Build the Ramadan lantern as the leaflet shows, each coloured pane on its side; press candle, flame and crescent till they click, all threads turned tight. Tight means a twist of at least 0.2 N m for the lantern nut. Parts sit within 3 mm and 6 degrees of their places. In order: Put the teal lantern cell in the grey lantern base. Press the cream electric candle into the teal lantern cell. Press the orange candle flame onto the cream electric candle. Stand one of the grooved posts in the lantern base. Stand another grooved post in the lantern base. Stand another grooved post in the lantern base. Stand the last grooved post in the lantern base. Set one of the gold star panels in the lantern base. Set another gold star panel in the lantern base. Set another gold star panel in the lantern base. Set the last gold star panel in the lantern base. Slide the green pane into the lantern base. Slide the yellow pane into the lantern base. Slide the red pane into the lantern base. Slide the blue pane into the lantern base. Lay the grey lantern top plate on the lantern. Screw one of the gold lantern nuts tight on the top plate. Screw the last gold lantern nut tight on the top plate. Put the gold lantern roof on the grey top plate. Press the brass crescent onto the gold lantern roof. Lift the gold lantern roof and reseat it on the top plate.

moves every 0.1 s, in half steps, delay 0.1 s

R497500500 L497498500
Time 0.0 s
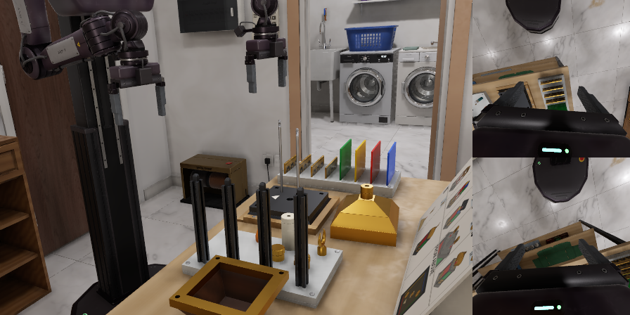C517 R441550501500600500571500571110e365513546 L520542536500600500571500571110e525443603

L497484500
L497462500
L496462501
L497482503
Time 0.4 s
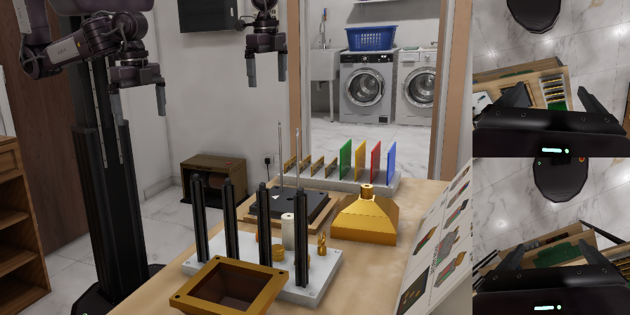C517 R441550501500600500571500571110e366513546 L520536536500600500571500571110e525441605

hold
hold
L497498500
hold
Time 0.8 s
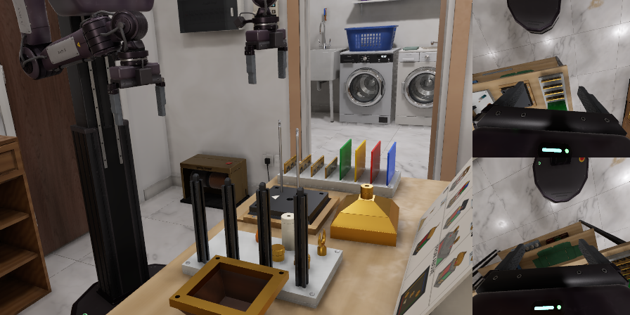C517 R441550501500600500571500571110e366513546 L520536536500600500571500571110e525441605

hold
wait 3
L494498500
hold
hold
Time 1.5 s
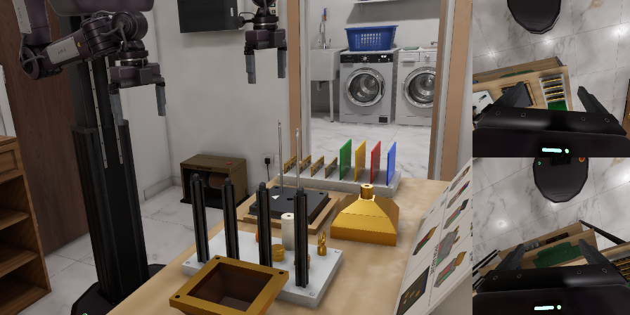C517 R441550501500600500571500571110e366513546 L520536536500600500571500571110e525440605

hold
L497498503
L498498504500506500500
L501500507500514500500
L502500511500524500500
L503502516500532497500
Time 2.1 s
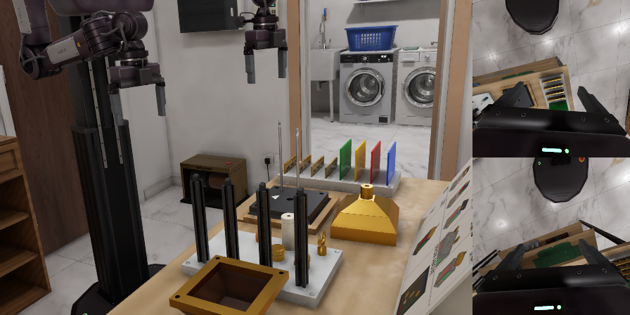C517 R441550501500600500571500571110e366513546 L520536537499600500576500565110e525440606

L504502520500538497500
L504504523500546500500
L506504524500552500500
L505504527500558500500
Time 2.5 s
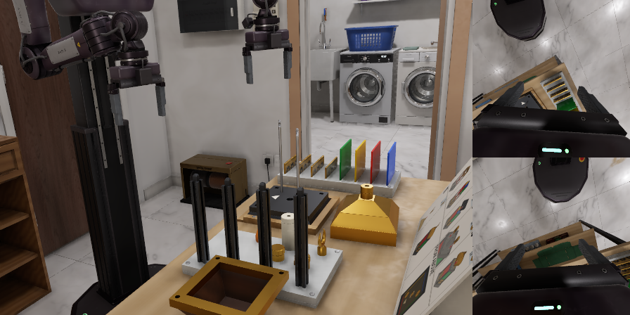C517 R441550501500600500571500571110e366513546 L522537541500600500593500538110e526440610

L505506530501560499500
L504506531501562499500
L501506531500562500500
L501504528500562500500
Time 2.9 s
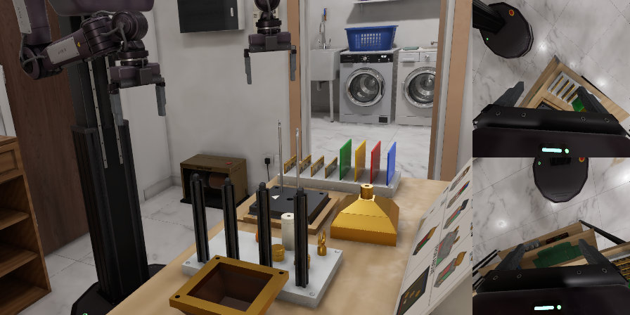C517 R441550501500600500571500571110e366513546 L523538547501600500600499498110e526439614

L501504528500560500500
R497498500 L498504525500554500500
L497504524500548500500
L496504520501544501500
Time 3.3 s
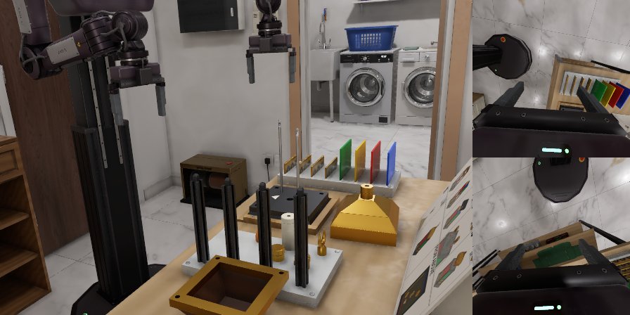C517 R441550501500600500571500571110e366513546 L524540554500600500587500451110e525438621

L498502515500536500500
L498500513500526500500
L497500508500518500500
L496500504
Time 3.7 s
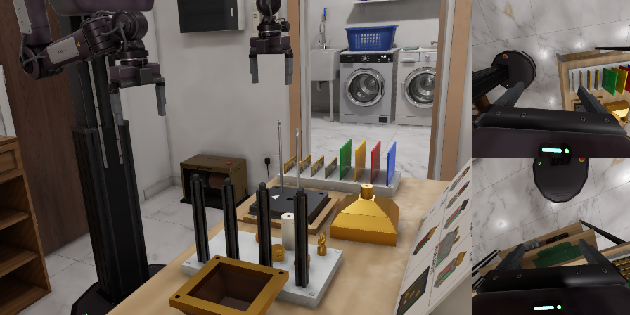C517 R441550501500600500571500571110e366513546 L524541557500600500573500432110e525438623

L496498501500502500500
L497498500
hold
hold
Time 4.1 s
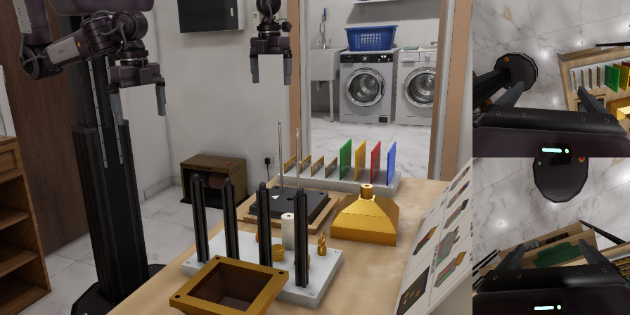C517 R441550501500600500571500571110e366513546 L524541558500600500571500429110e525438624

hold
R503496500499498499500
R514492495495494494500
R529488490492490491500
R542480487488486489500
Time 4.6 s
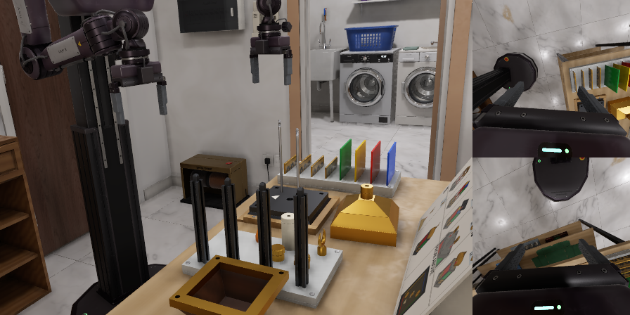C517 R443549500502600497568500573110e366514544 L524541558500600500571500429110e525438624

R555474486484482485500
R564468488481478482500
R574462490479474479500
R580458494477470477500
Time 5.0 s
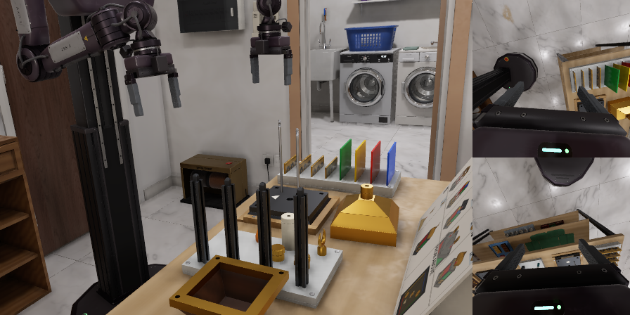C517 R455544498513598488559502581110e368515537 L524541558500600500571500429110e525438624

R581456498474464477500
R583454504473460479500
R582456511471458480500
R573460516471456480500
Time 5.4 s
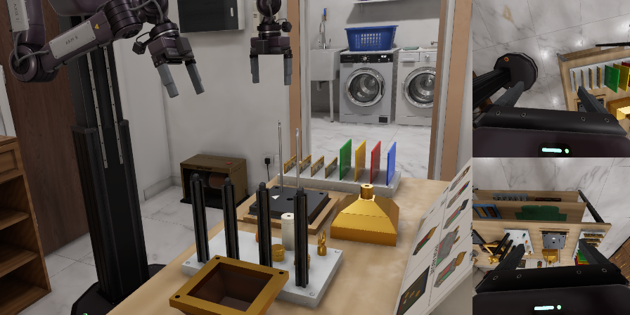C517 R474535497533591475537512592110e372514521 L524541558500600500571500429110e525438624

R561470518471452483500
R550482520471452488500
R537494515471452494500e517452405
R521508506473452500500e513444406
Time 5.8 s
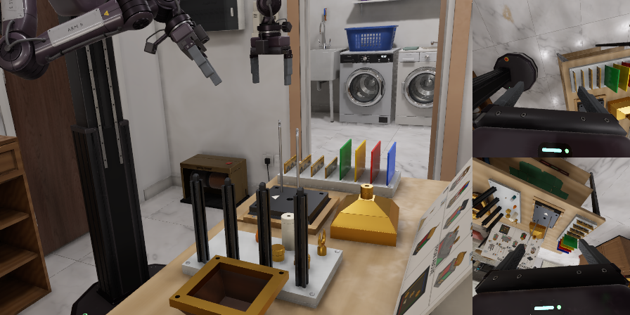C517 R488528501553580471505531595110e375507500 L524541558500600500571500429110e525438624

R503522495476452506500e507436411
R490530485477454510500e504430417
R477532477477454513500e500426425
R469530477478452517500e503424434
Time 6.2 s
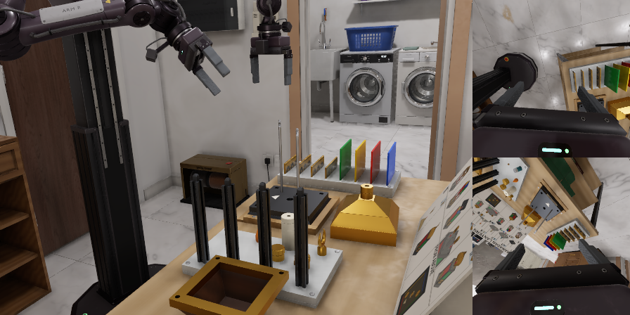C517 R491533500560576476471548583110e377493480 L524541558500600500571500429110e525438624

R463526482479448521500e506424444
R458520492477442523500e510424454
R454514503477438526500e512426460
R450508510479434527500e516430467
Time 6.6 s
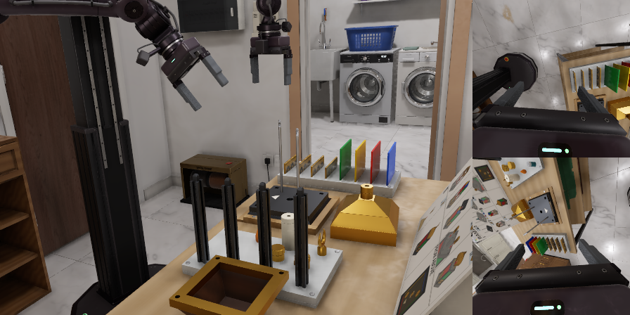C517 R483539496556582486435554554110e377476467 L524541557500600500571500429110e525438624

R444506509479432527500e516430473
R436506506481434527500e513432478
R432504501484438527500e512436484
R428502494484444527500e511442488
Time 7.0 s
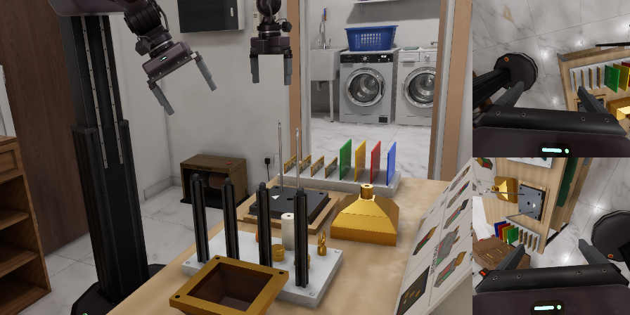C517 R472541498542591497410542505110e380461461 L524541557500600500571500429110e525438624

R427500487487448528500e509440489
R427498484490454528500e505446490
R429494480491462526500e502452493
R435492480494468524500e502456496
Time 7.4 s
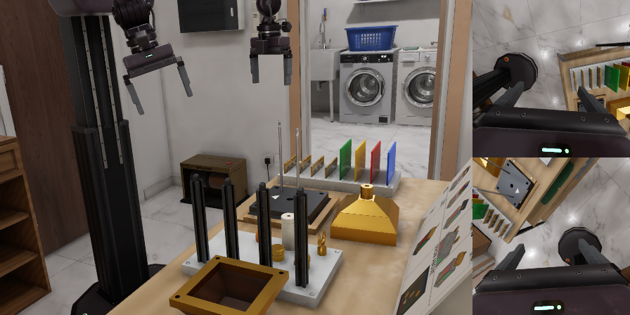C517 R456541495523597501409522464110e380448458 L524541557500600500571500429110e525438624

R442492479496472520500e500464500
R449492481497478518500e501470499
R454492484498482515500e503472500
R465492488499486511500e504476502
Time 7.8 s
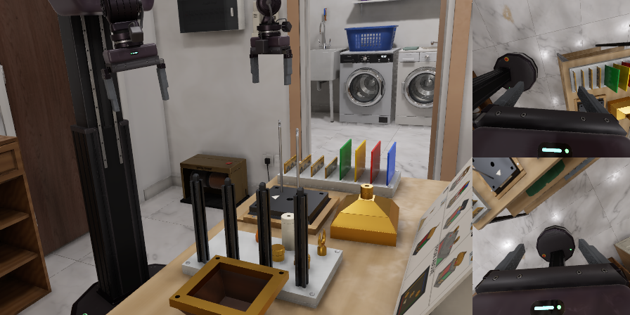C517 R442539490505600500418505443110e379438458 L524541557500600500571500429110e525438624

R475494490499492508500
R485496495500496506500
R492498499
hold
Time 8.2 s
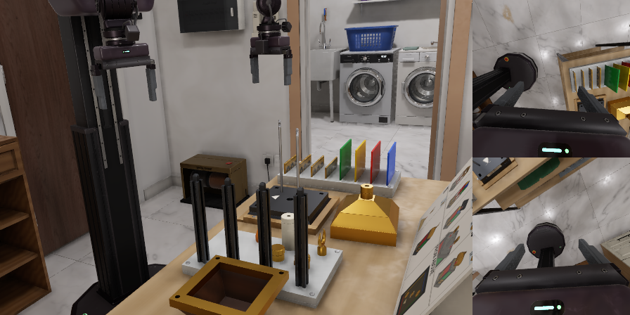C517 R438538489500600500421500439110e379436458 L524541557500600500571500429110e525438624

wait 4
R497498503
hold
hold
hold
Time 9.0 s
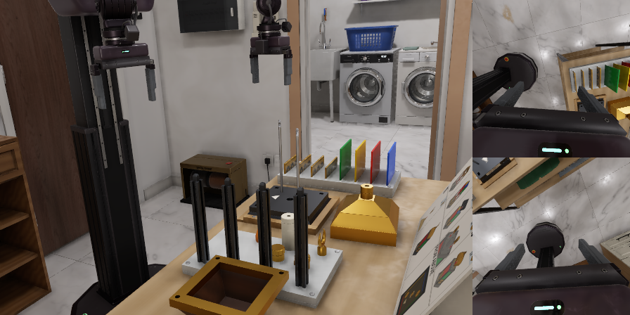C517 R437538489500600500421500439110e379436458 L524541557500600500571500429110e525438624

B503498502
B509495506
B516491510
B523487514
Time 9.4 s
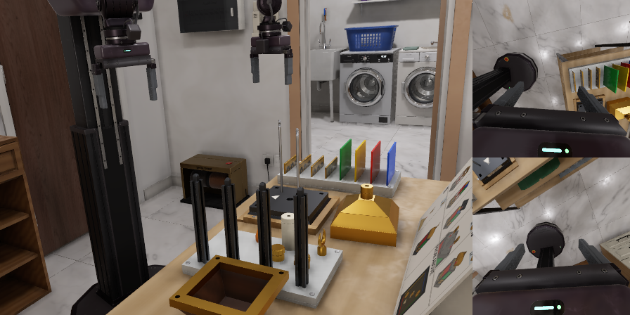C517 R439538487500600500422500438110e381436456 L525540557500600500572500430110e525438623

B529483519
B535481522
B540478525
B543476527
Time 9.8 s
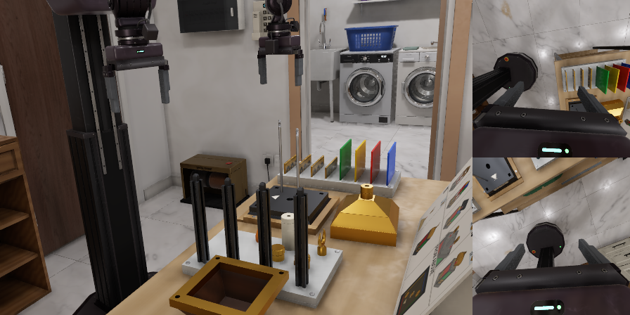C517 R450538474500600500426500433110e392436441 L531541549500600500576500435110e527438616

B545475529
B547475530
B547475530
B546475529
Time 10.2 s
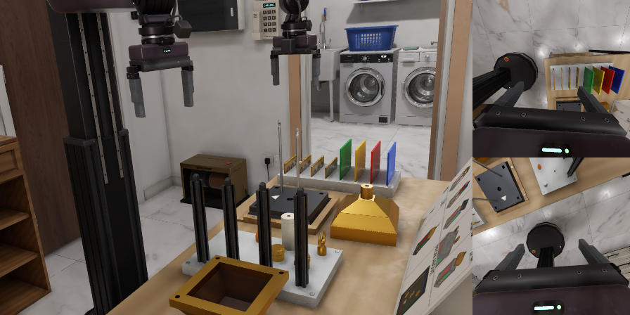C517 R466538457500600500432500427110e411436420 L540541539500600500581500442110e530438606

B544476528
B541478526
B536480524
B531482520
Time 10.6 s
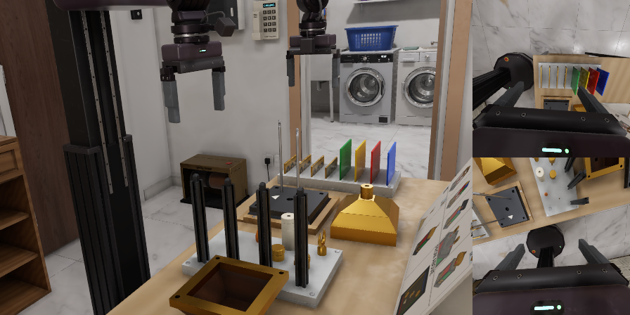C517 R484539442500600500438500421110e432436400 L551541530500600500586500449110e534438596

B525485516
B519489512
B512494508
B505497504
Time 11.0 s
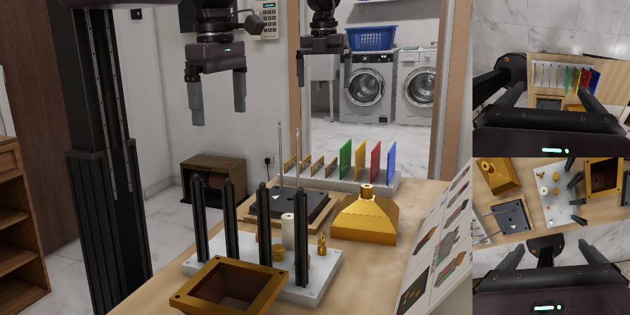C517 R494539434500600501442500418110e447436388 L556541525500600500588500453110e537438590

hold
hold
hold
R499500498
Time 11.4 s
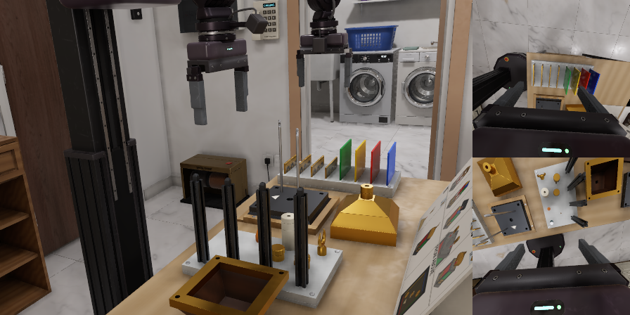C517 R493538435500600500442500418110e447436388 L556540526500600500588500453110e537438590

hold
hold
hold
hold
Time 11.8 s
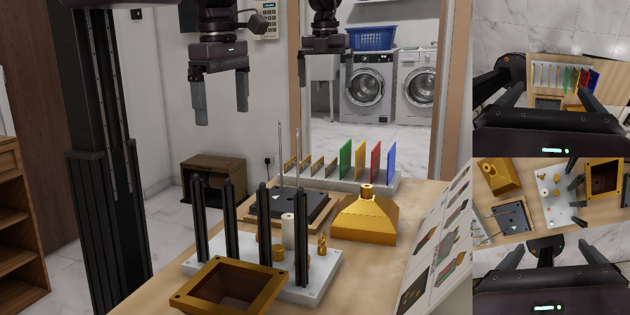C517 R494538435500600500442500418110e447436388 L556541526500600500588500453110e538438589

R496518500500500500460
R497542499500500500460
R499568498500500500460
R500588496499500498500
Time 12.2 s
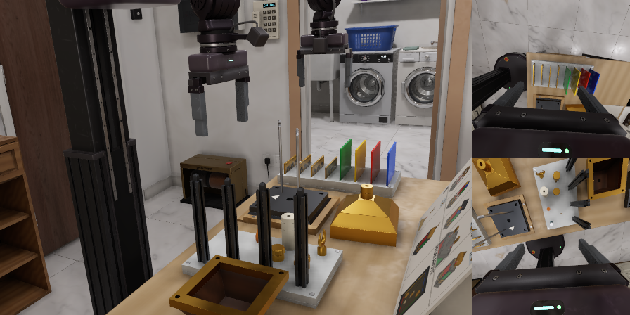C517 R494545435500600500442500418110e448438388 L556541526500600500588500453110e537438590

R498602496499500498460
R499604498499500498460e527556521
R497600499499500498460e526554523
R496592502501500497469e522550523
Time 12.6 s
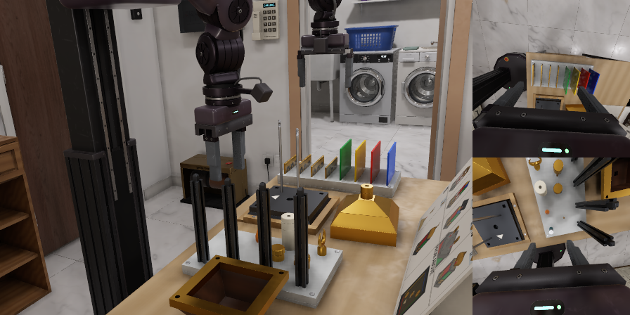C517 R494567434500600500442500418054e453450392 L556541526500600500588500453110e538438590

R496572502e515542519
R497548499
R497524499
R498508501 L497498499
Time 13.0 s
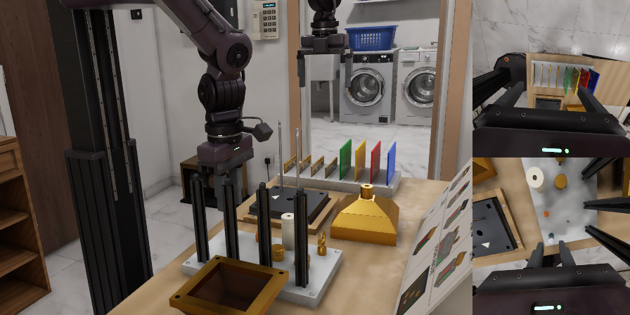C517 R494582434500600500442500418031e456460396 L556541526500600500588500453110e537438590

hold
hold
R497520499
R497542499e503536516
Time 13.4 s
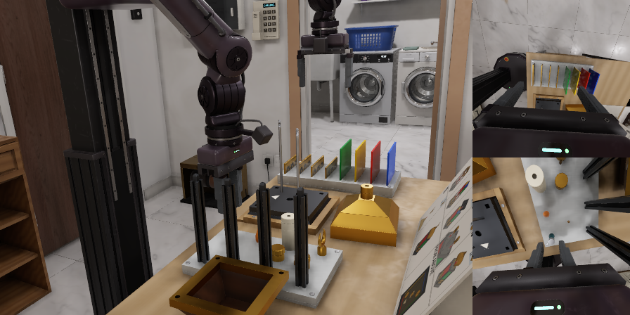C517 R494583434501600500442501418031e456460396 L556541526500600500588500453110e537438590

R496550502e497546517
R498546501e499540518
R497528499e504524514
R497508499500500500500e502508505
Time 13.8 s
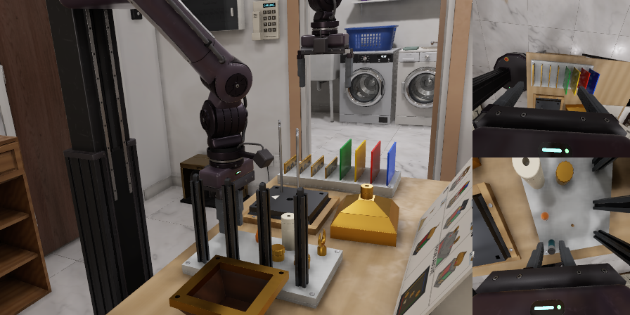C517 R494594434500600500442500418031e456469399 L556541526500600500588500453110e538438589

hold
R498498501500500500470
hold
hold
R497498499
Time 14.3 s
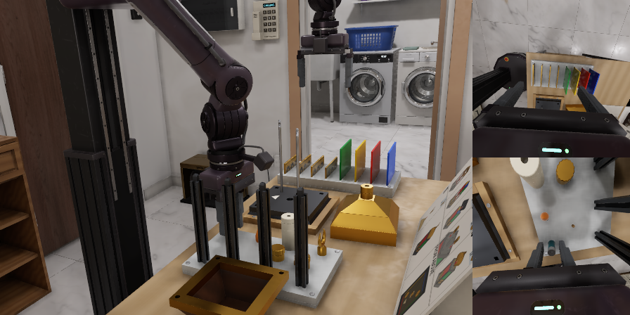C517 R494594434500600500442500418025e456469399 L556541526500600500588500453110e538438589

hold
hold
hold
hold
R498482501
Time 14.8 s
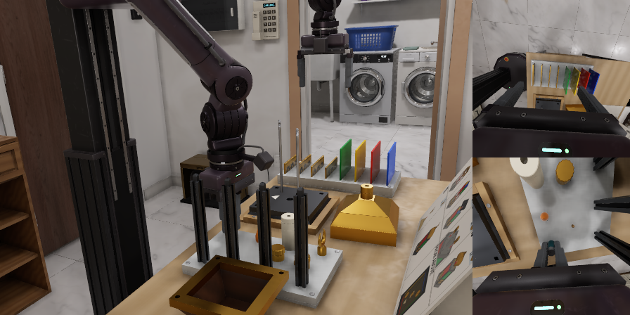C517 R494594434500600500442500418013e456469399 L556541526500600500588500453110e538438589

R498462501
R498438501
R501420502
R514412507
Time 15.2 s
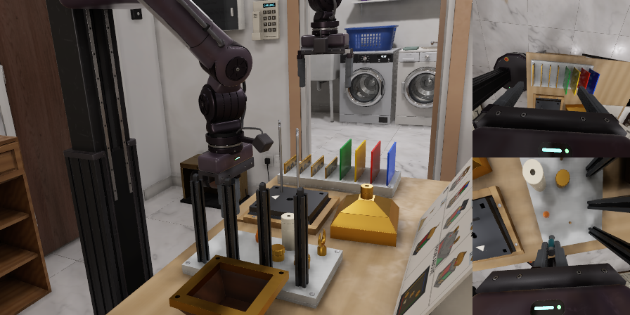C517 R494581434500600500442500418013e453462395 L556541526500600500588500453110e538438589

R531416519
R550438532
R567460546e564486539
R577480557
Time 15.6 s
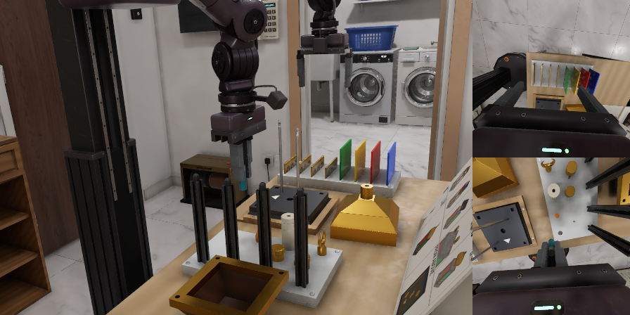C517 R505567441500600500442500418013e461456398 L556541526500600500588500453110e538438589

R574492567
R566498578
R555502583
R544518577
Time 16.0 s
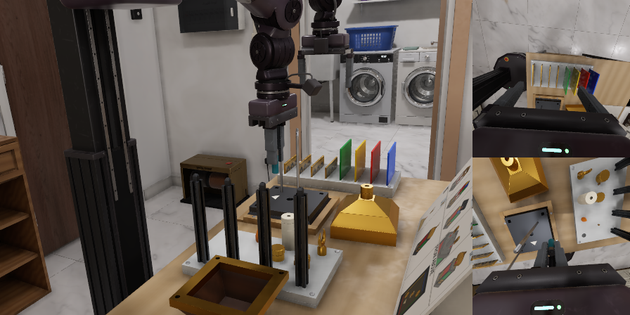C517 R519566455500600500442500418013e472458408 L557541526500600500588500453110e538438590

R533536564
R519560542
R509574520
R501566506
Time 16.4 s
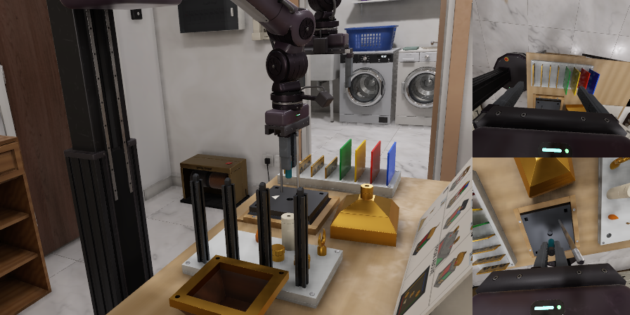C517 R526579468499600500442500418013e480468426 L556541526500600500588500453110e538438589

R498544501
R497522497499500498500
R497508499
hold
